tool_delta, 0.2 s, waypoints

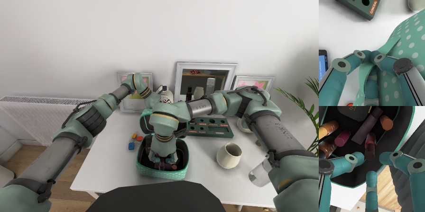R 16 489 245, 0 100 1, -8 1 -100, 27, tips 0 -22 147, 18 11 147, -19 11 147. L 34 482 482, 62 76 -17, 60 -61 -51, 0, tips 0 5 148, 5 -4 148, -9 -7 149. Base. Camera 1390, 0 66 75, 100 0 0

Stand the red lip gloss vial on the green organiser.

R495502504500500500499t500500500i500500500m500500500 L500500501500500500544t500470479i465521467m536522468 B500500500
